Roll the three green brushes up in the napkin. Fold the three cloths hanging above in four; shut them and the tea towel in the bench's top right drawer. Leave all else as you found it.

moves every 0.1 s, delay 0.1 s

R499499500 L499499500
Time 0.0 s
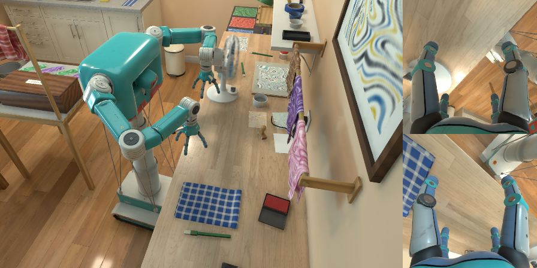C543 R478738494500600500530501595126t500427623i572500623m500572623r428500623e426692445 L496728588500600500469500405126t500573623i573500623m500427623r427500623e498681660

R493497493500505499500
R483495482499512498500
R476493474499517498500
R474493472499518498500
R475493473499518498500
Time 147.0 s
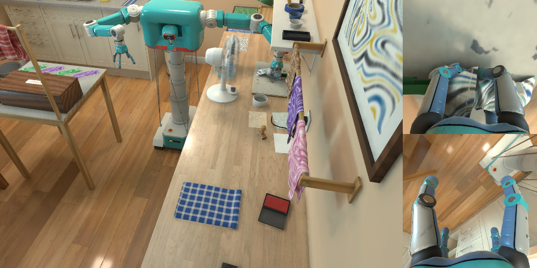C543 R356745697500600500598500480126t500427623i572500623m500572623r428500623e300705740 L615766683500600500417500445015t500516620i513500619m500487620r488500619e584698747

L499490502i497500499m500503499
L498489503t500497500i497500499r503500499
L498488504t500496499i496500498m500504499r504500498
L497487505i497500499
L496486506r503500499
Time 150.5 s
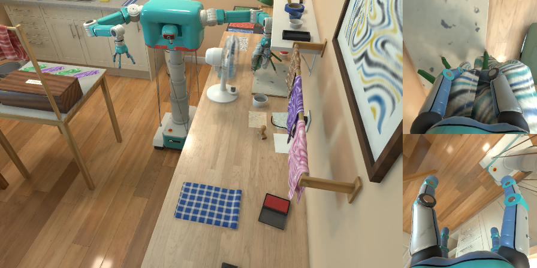C543 R356745697500600500598500480126t500427623i572500623m500572623r428500623e300705740 L595732696500600500417501444007t500511621i509500621m500491621r491500621e584694766

L508510498
L508509498
L508509497
L508509497
L508509497
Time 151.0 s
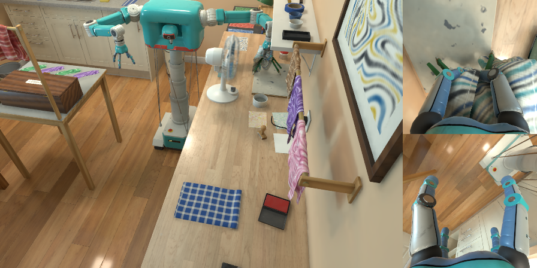C543 R356745697500600500598500480126t500427623i572500623m500572623r428500623e300705740 L599738695500600501417500444007t500511621i509500621m500491621r491500621e584695764

L507509498
L507510498
L507510498
L506510498
L505510498
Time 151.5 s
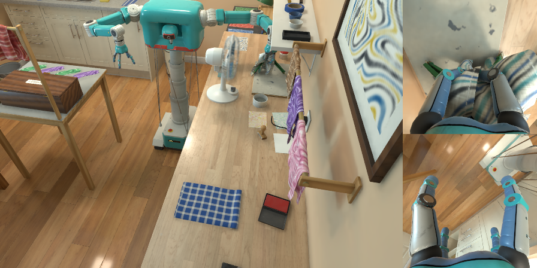C543 R356745697500600500598500480126t500427623i572500623m500572623r428500623e300705740 L603744693500600501417501444007t500511621i509500621m500491621r491500621e584695763

L504510498
L504510499
L504510499
L503510499
L503511499
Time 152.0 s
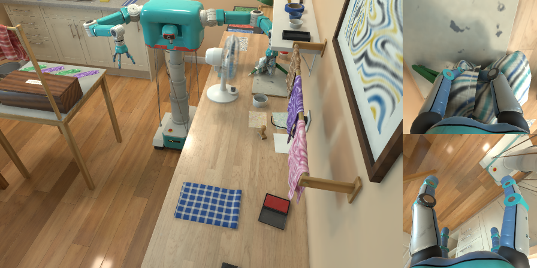C543 R356745697500600500598500480126t500427623i572500623m500572623r428500623e300705740 L605750692500600501417501445007t500511621i509500621m500491621r491500621e584697761

L504511499
L504511499
L504511499
L504510499
L504509499
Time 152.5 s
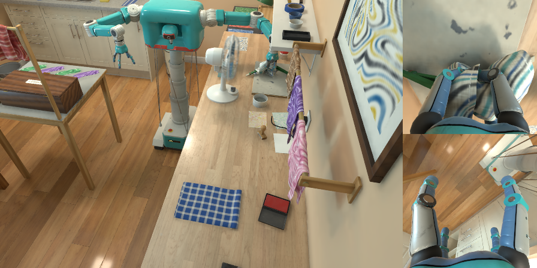C543 R356745697500600500598500480126t500427623i572500623m500572623r428500623e300705740 L607757692500600501417501445007t500511621i509500621m500491621r491500621e584698760

L502506499
hold
hold
hold
hold
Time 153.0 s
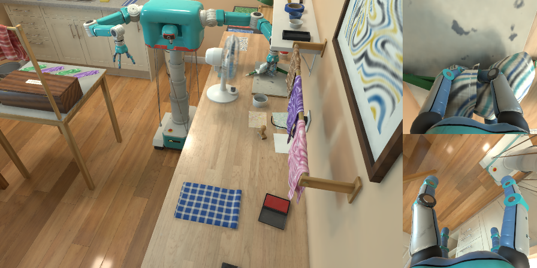C543 R356745697500600500598500480126t500427623i572500623m500572623r428500623e300705740 L608759691500600501417501445007t500511621i509500621m500491621r491500621e584699759

hold
hold
hold
hold
hold
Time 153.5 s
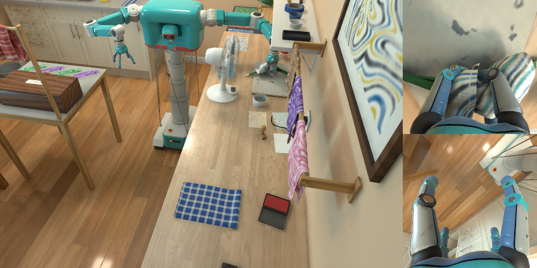C543 R356745697500600500598500480126t500427623i572500623m500572623r428500623e300705740 L608759691500600501417501445007t500511621i509500621m500491621r491500621e584699759

hold
hold
hold
hold
hold
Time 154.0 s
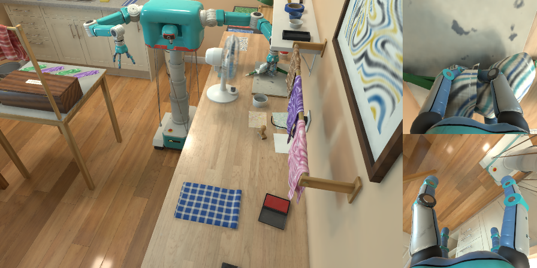C543 R356745697500600500598500480126t500427623i572500623m500572623r428500623e300705740 L608759691500600501417501445007t500511621i509500621m500491621r491500621e584699759

hold
hold
hold
hold
hold
hold
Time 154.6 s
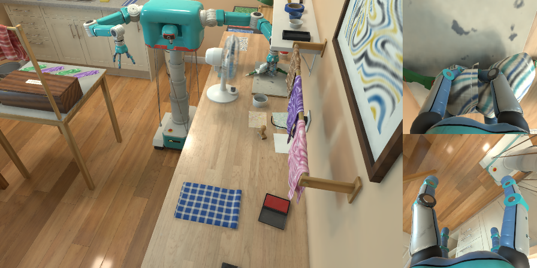C543 R356745697500600500598500480126t500427623i572500623m500572623r428500623e300705740 L608759691500600501417501445007t500511621i509500621m500491621r491500621e584699759

hold
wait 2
Lt500497499i495500498
Lt500503500i502500500m500498499r498500500
Lt500514502i514500502m500486502r486500502
Lt500520502i522500502m500479502r478500502
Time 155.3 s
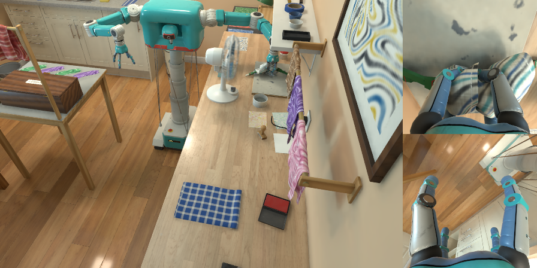C543 R356745697500600500598500480126t500427623i572500623m500572623r428500623e300705740 L608759691500600501417501445009t500512621i510500621m500490621r490500621e584699759

Lt500517501m500481502
Lt500509500i512500501m500488501r488500501
hold
hold
hold
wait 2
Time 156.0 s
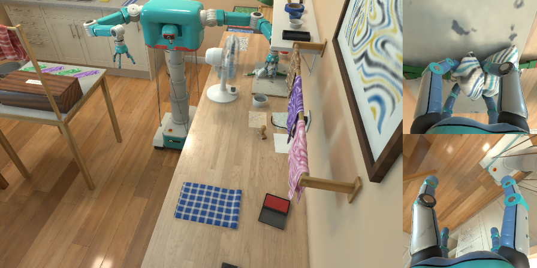C543 R356745697500600500598500480126t500427623i572500623m500572623r428500623e300705740 L608759691500600501417501445050t500532623i531500623m500469623r469500623e584699759

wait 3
L500495501t500505500i505500500m500495500r495500500
L500491501t500510500i510500500m500490500r490500500
L500489500
L500489500
L500490500m500497500r497500500
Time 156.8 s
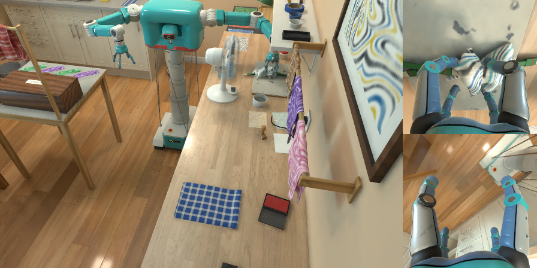C543 R356745697500600500598500480126t500427623i572500623m500572623r428500623e300705740 L608756691500600500417500445067t500541623i540500623m500460623r460500623e584698759

L500490501
L500489501
L499489500t500504500i504500500m500496500r496500500
L496486498t500510500i511500500m500489500r489500500
L493484496m500490500r490500500
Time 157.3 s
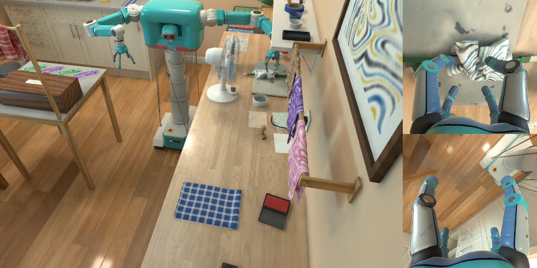C543 R356745697500600500598500480126t500427623i572500623m500572623r428500623e300705740 L608751691500600500417500445073t500544623i543500623m500457623r457500623e584697759

L492482495
L491482495
L491481495
L492481495
L492481495
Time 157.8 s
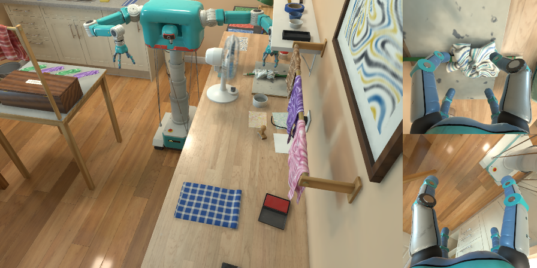C543 R356745697500600500598500480126t500427623i572500623m500572623r428500623e300705740 L603741688500600500417501444089t500551623i552500623m500449623r448500623e584693758

L492483496
L495489497
hold
hold
L500499501
hold
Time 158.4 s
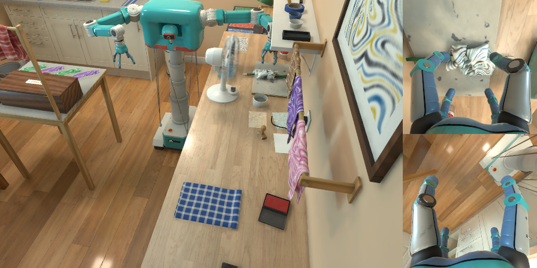C543 R356745697500600500598500480126t500427623i572500623m500572623r428500623e300705740 L601736686500600500417501445089t500551623i552500623m500448623r448500623e584691756

L501500501t500495500i496500500m500504500r504500500
L507505504t500487500i488500500m500512500r512500500
L513510508i488500500r512500500
L516513510t500491500i488500500m500512500r512500500
L517513510t500493500i492500500m500508500r508500500
L516513509t500495499i493500499m500507499r507500499
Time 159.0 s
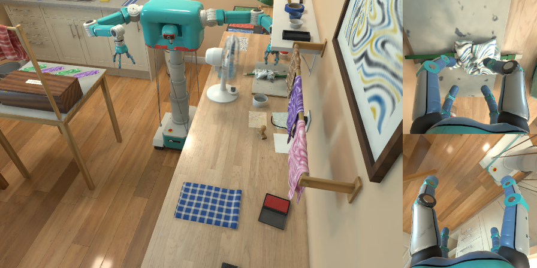C543 R356745697500600500598500480126t500427623i572500623m500572623r428500623e300705740 L606741689500600501417500444063t500538623i539500623m500461623r461500623e584693757

L516513509t500497500i497500500m500503500r503500500
L516513509t500497499i496500499m500505499r505500499
L516512509t500491498i487500497m500513497r513500497
L514512508t500498500i497500500m500503500r503500500
L512512507t500493499i490500498m500510498r510500498
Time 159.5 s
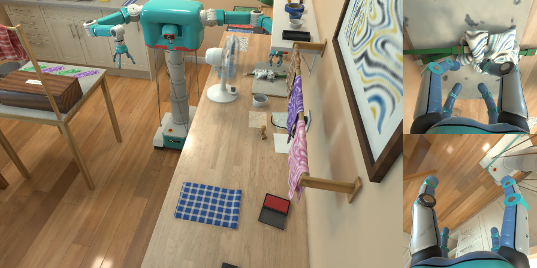C543 R356745697500600500598500480126t500427623i572500623m500572623r428500623e300705740 L614748694500600501417500444044t500529622i528500621m500472622r472500622e584696759

L510512506t500503502i504500502m500495502r495500502
L508512505t500503501
L506512503
L505512502
L504511502m500499500r499500500
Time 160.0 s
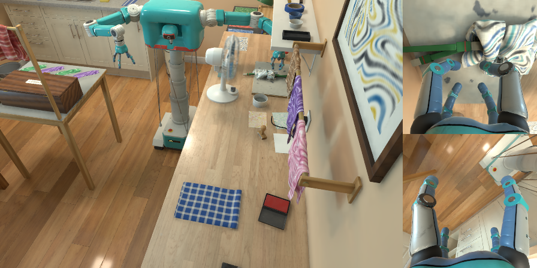C543 R356745697500600500598500480126t500427623i572500623m500572623r428500623e300705740 L619755696500600501417500445049t500531623i531500623m500469623r469500623e584698760

L503510502
L501506501
hold
L500499501
hold
Lt500496500i496500500m500505500r505500500
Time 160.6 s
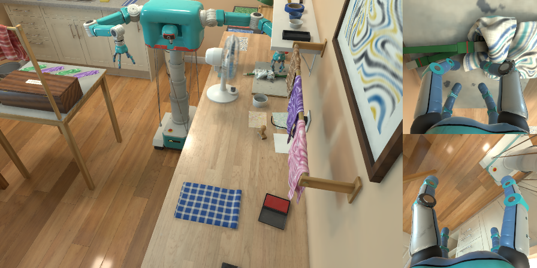C543 R356745697500600500598500480126t500427623i572500623m500572623r428500623e300705740 L620759697500600501417501445050t500532623i531500623m500468623r468500623e584700759

L500502500
L499506500t500499500i498500499m500502499r502500499
L499509500t500495498i491500497m500508497r508500497
L500509500t500498500i499500500m500501500r501500500
L500508500t500495499i493500498m500507498r507500498
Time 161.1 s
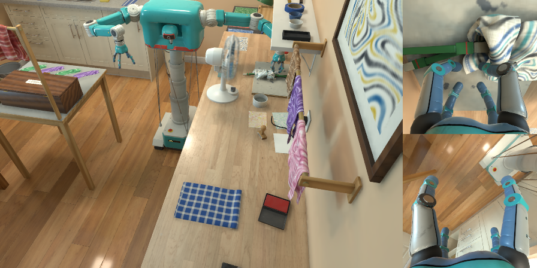C543 R356745697500600500598500480126t500427623i572500623m500572623r428500623e300705740 L619762697500600501417501445041t500528623i526500622m500473622r473500622e584701759

L499508501t500492498i488500496m500513496r513500496
L499508501t500501501i503500501m500498501r498500501
L500508500
L500504500
Lt500503501i504500501
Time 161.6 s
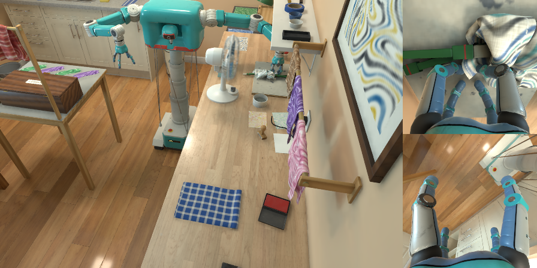C543 R356745697500600500598500480126t500427623i572500623m500572623r428500623e300705740 L619767697500600501417500445033t500524622i523500622m500477622r478500622e584703759

Lt500503501
Lt500503501
Lt500503501
Lt500504501
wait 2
Lt500498501i496500500m500504500r504500500
Lt500496500m500505500
Lt500495500i495500500m500505500r505500500
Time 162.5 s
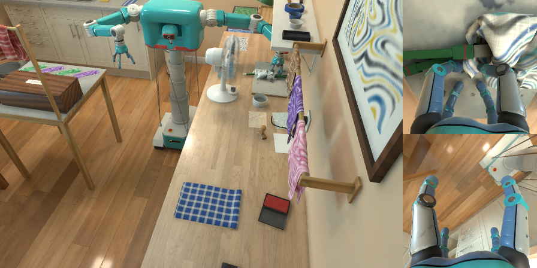C543 R356745697500600500598500480126t500427623i572500623m500572623r428500623e300705740 L619767697500600500417500445037t500525623i525500623m500475623r475500623e584704759

Lt500495500i495500500m500505500r505500500
Lt500495500i495500500m500505500r505500500
Lt500495500i495500500m500505500r505500500
Lt500495500i495500500m500505500r505500500
Lt500495500i495500500m500505500r505500500
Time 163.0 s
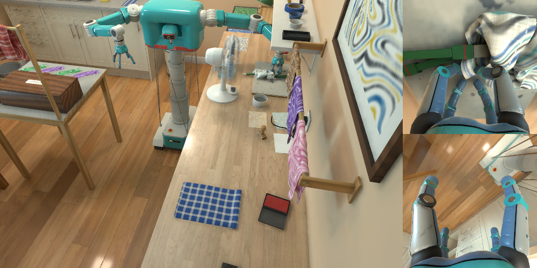C543 R356745697500600500598500480126t500427623i572500623m500572623r428500623e300705740 L619767697500600500417500445022t500518623i518500623m500482623r482500623e584704759

Lt500496500i495500500m500505500r505500500
Lt500496500i495500500m500505500r505500500
Lt500496500i495500500m500506500r505500500
Lt500496500i494500500m500506500r506500500
Lt500496501i494500500m500506500r506500500
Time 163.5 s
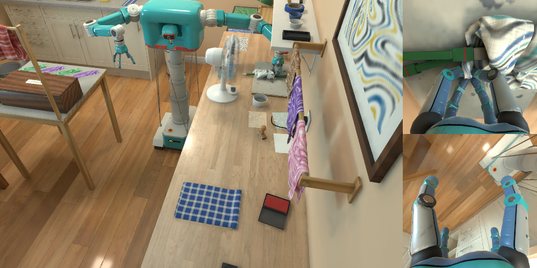C543 R356745697500600500598500480126t500427623i572500623m500572623r428500623e300705740 L619767697500600500417500445008t500511623i512500624m500489624r489500624e584704759

Lt500495500i494500499m500506499r506500499
Lt500495500i493500499m500508501r507500500
Lt500494499i491500500m500509500r508500501
Lt500498499i495500499m500510499r510500500
Lt500494497i490500494m500511496r511500495
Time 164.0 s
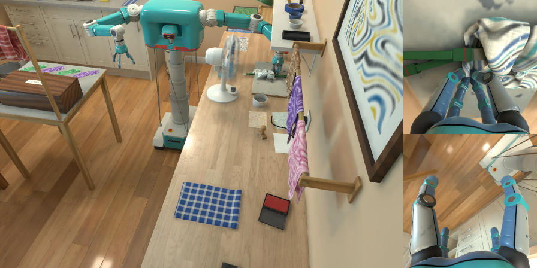C543 R356745697500600500598500480126t500427623i572500623m500572623r428500623e300705740 L619766697500600500417501445001t500508625i510500627m500493627r493500627e584703759

Lt500489494i483500489m500519491r517500490
Lt500485491i477500485m500525486r523500485
Lt500485491i476500485m500526485
hold
hold
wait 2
